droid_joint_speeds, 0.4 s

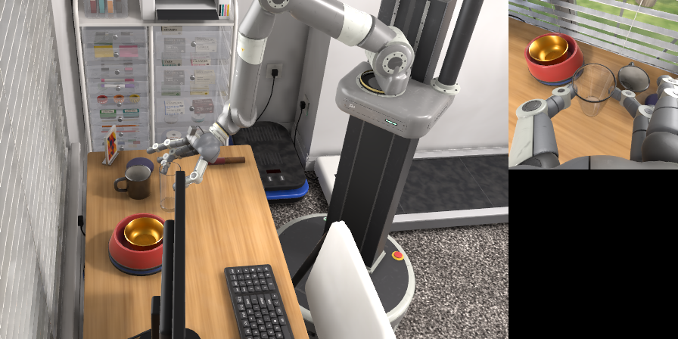R joints 49 57 0 119 135 61 -104, 537 -399 116, 76 -31 -57, -37 -93 0, 56, tips 0 -41 175, 30 113 166, 0 38 178, -30 113 167. Torso joints 830. Camera 1618 500 1310, -67 -39 -63, -56 82 9

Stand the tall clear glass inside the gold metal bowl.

[-0.01, -0.06, 0.00, 0.03, 0.00, -0.03, 0.03, 0.73, 0.000, 0.000, 0.000, 0.000, -0.025, 0.014, 0.000, 0.000, 0.000, 0.000, -0.023, 0.012, 0.000]
